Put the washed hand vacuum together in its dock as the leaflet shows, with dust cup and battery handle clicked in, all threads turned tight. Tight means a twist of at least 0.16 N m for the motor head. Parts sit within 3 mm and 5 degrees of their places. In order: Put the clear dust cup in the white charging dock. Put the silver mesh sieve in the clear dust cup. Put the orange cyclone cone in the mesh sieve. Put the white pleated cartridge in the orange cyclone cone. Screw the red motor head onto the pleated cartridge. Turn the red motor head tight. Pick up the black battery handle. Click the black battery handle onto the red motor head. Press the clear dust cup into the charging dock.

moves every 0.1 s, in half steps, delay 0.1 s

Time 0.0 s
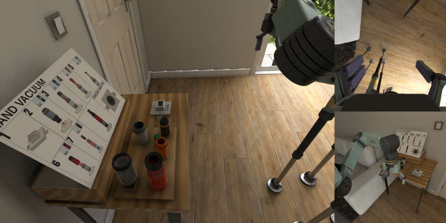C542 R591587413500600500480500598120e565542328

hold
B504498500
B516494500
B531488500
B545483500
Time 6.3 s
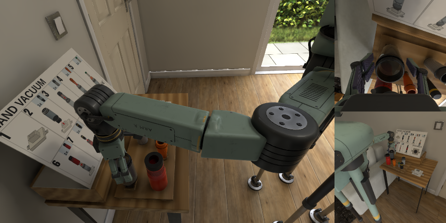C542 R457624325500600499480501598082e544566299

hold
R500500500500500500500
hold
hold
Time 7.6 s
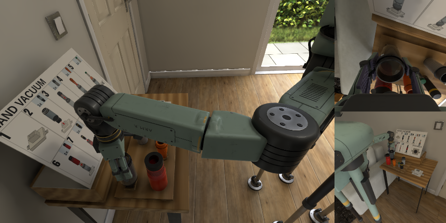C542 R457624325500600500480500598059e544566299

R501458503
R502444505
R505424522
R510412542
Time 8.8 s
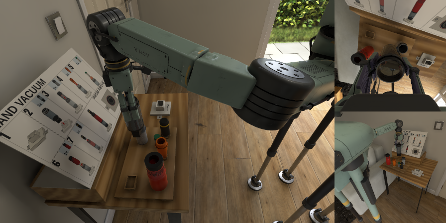C542 R466593362500600499480501598059e538549312

R525500610
R527506611
R525512610
R526518613
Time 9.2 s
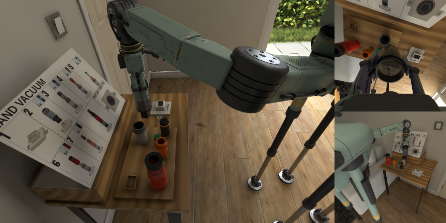C542 R471593382500600499481501598059e534548320

R525524610
R525528605
R525536605503502499500
R523544600
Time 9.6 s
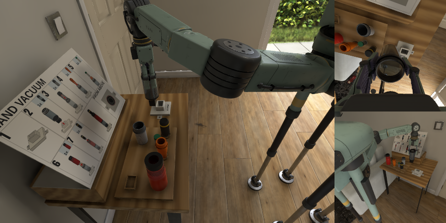C542 R477598405500600499481501598059e528549332

R519550581
R513550563
R508544536
R503532517
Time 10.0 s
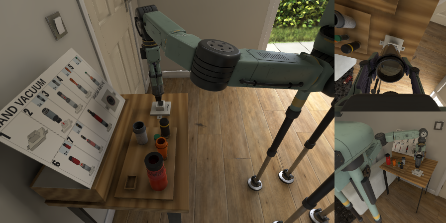C542 R481608423500600499481501598059e523554344

R503516503
hold
hold
hold
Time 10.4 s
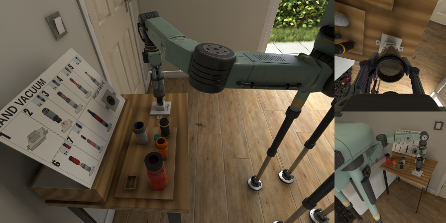C542 R482612425500600500481500598058e523556345

R497502497
R494506495500498500500
R495514496
R498520499
R500522500
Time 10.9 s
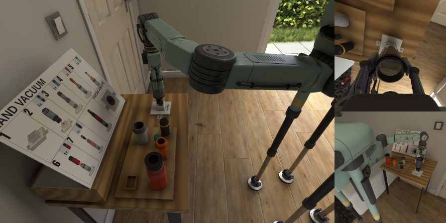C542 R481613424500600500481500598058e523557344

R500520500
R500520500
R500522500
R500524500
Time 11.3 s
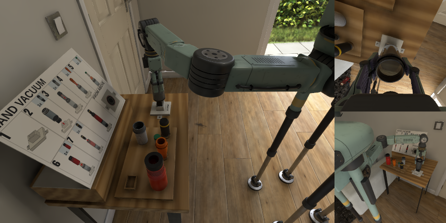C542 R481618424500600500481500598059e522559344

R501522498
R501518498
R500514500
hold
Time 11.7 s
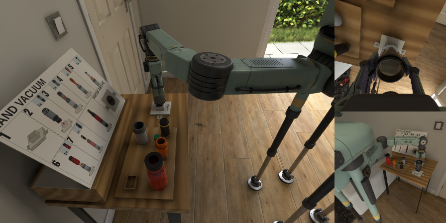C542 R481622424500600500481500598059e522561344

hold
R500516500
R500522500
R500530500
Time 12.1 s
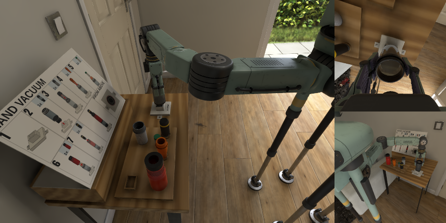C542 R481623424500600500481500598059e522561344

R498536499
R498538499
hold
hold
R498534499
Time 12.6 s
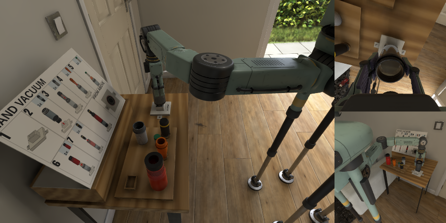C542 R481623424500600500481500598059e522561344

R498526499
R498518499
R498508499
R498500499
R498498499
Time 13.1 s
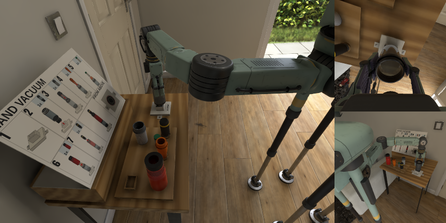C542 R481623424500600500481500598058e522561344

R498496499
R497494501
R497492501
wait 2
R498492499500500500524
hold
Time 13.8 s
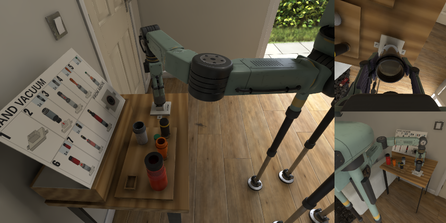C542 R481623424500600500481500598059e522561343

hold
hold
hold
hold
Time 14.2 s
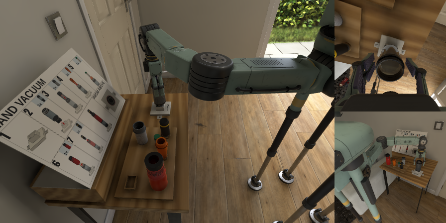C542 R481622424500600500481500598083e522561344

R500494500
R500484500
R500466500
R500450500
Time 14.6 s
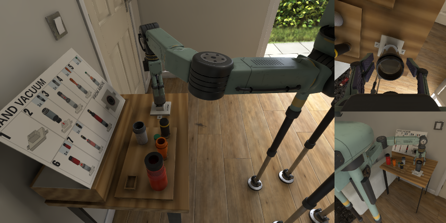C542 R481620424500600500481500598083e522560344

R500440496
R497444488
R489458466498500499486
R478474437
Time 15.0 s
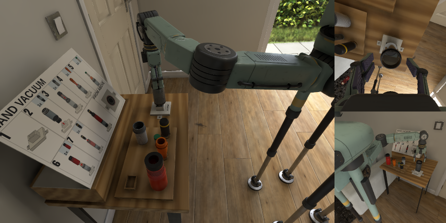C542 R480608422500600500481500598083e524554342

R470492414
R466506404500502500500
R467516398
R465522397
